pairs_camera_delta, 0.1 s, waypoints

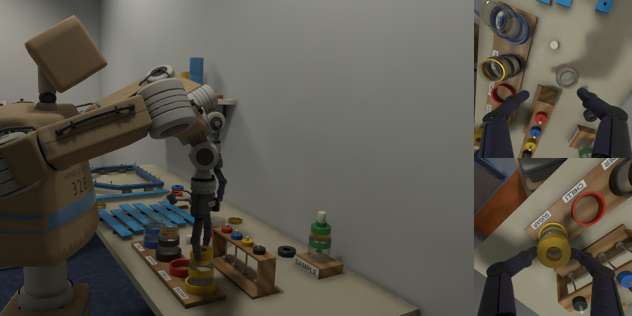R -85 222 1061, -4 98 18, 20 -17 97, 47, tips 0 -31 145, 0 33 146. L -83 127 1319, -4 98 18, 61 -12 78, 78, tips 0 48 146, 0 -47 146. Base. Camera 527, 4 -98 -18

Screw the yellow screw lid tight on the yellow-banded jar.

R: position x=-1 y=+4 z=+1 rotation rx=-2.0 ry=+39.9 rz=+7.3 grip=-15 thumb thumb_x=+0 thumb_y=+43 thumb_z=-21 index index_x=+0 index_y=-61 index_z=-38 | L: position x=+0 y=+0 z=+0 grip=+1 thumb thumb_x=+0 thumb_y=+1 thumb_z=+0 index index_x=+0 index_y=-1 index_z=+0 | base forward=+0 left=-1 turn_left=-0.1
